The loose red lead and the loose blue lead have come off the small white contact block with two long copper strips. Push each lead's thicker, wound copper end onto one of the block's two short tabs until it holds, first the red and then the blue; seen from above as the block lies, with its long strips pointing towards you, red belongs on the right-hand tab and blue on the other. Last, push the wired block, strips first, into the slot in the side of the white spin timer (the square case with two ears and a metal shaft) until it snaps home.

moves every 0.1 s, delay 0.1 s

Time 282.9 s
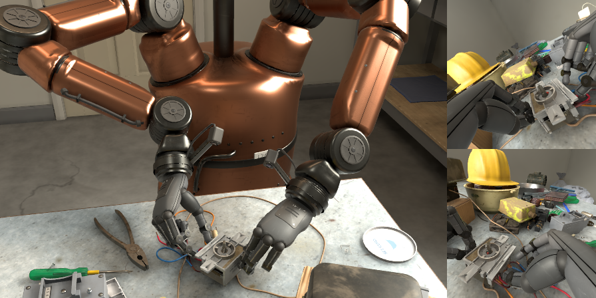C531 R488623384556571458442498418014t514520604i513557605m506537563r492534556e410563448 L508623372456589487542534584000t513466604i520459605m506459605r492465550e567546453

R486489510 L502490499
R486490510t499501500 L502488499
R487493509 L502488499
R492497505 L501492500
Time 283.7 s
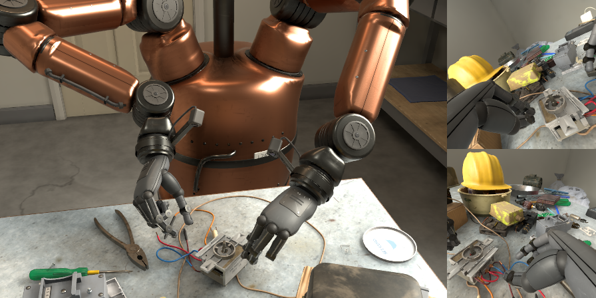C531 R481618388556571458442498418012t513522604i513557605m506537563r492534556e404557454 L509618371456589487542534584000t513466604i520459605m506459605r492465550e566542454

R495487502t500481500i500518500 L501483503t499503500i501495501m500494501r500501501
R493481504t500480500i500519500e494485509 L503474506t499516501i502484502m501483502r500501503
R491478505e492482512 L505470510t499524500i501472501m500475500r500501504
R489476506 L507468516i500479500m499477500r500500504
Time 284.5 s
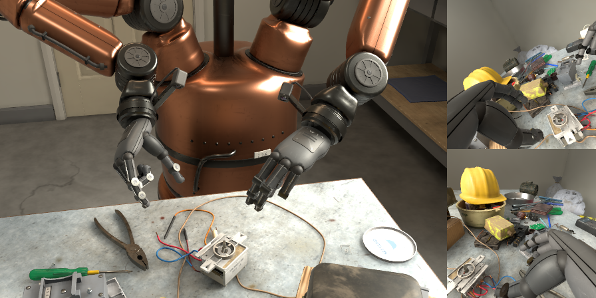C531 R474602392556571458442498419043t513501604i513577605m506537563r492534556e399542463 L514597382456589487542534584045t512490604i520432605m506431605r492466555e572524464

R494485503 L506484514
R495488502e497491509 L505488511
R497491502e498495507 L503491508
Re499497504 L501495504
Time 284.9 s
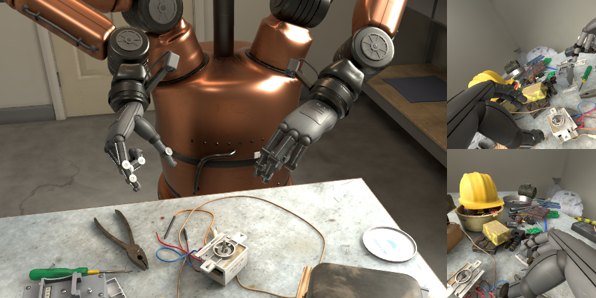C531 R471596393556571458442498419043t513501604i513577605m506537563r492534556e399535467 L516591387455589487542534584047t513490604i520431605m506431605r492466555e574517470

hold
hold
hold
L500500501
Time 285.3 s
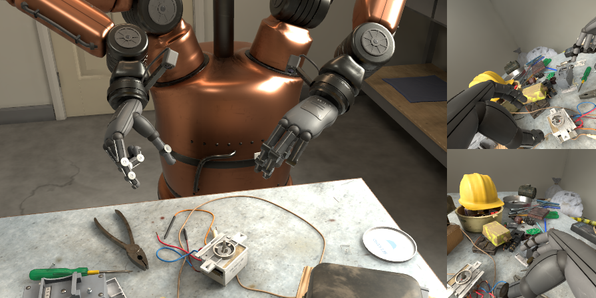C531 R471596393556571458442498419043t513501604i513577605m506537563r492534556e398534468 L517590388455589487542534584047t513490604i520431605m506431605r492466555e574516472

hold
hold
hold
hold
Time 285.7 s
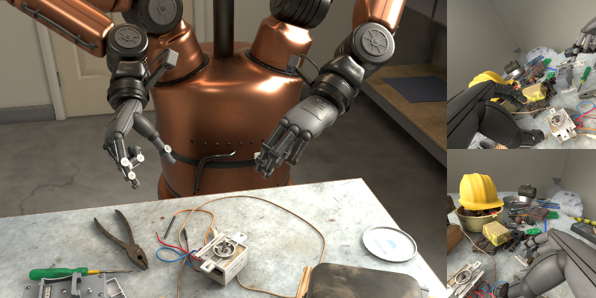C531 R471596393556571458442498419043t513501604i513577605m506537563r492534556e398534468 L517590388455589487542534584047t513490604i520431605m506431605r492466555e574516472

hold
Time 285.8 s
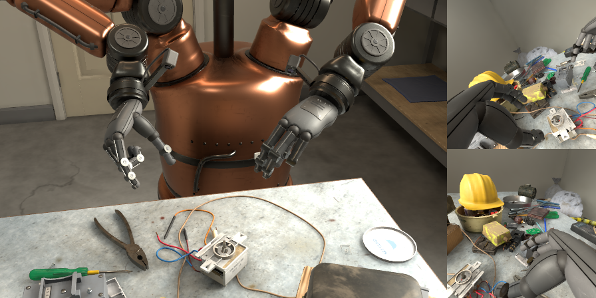C531 R471596393556571458442498419043t513501604i513577605m506537563r492534556e398534468 L517590388455589487542534584047t513490604i520431605m506431605r492466555e574516472

hold
L500500500
hold
hold
hold
hold
hold
hold
hold
hold
hold
hold
hold
R500499500
done
